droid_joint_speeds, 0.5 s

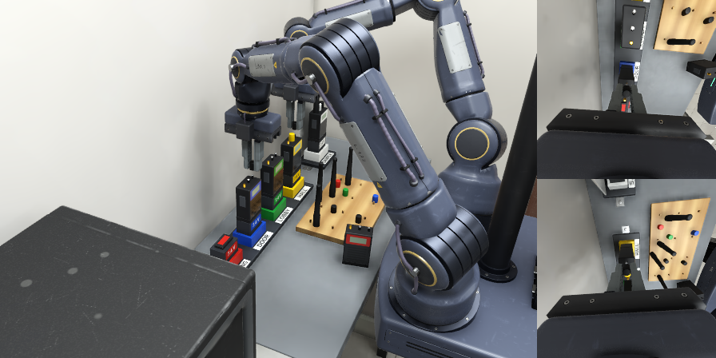R joints 7 28 24 89 -32 73 -64, 490 -191 199, 0 0 -100, -100 -1 0, 13. L joints -23 38 5 82 -22 71 127, 490 37 198, 1 0 -100, -100 0 -1, 14. Torso joints 540. Base. Camera 17 915 763, 38 -77 -52, -89 -45 1

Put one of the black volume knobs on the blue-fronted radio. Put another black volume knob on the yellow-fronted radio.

[0.06, 0.03, 0.05, 0.04, -0.05, -0.05, 0.03, 1.00, 0.01, 0.03, -0.01, 0.02, -0.01, -0.05, 0.01, 1.00, -0.001, 0.000, 0.000, 0.000]
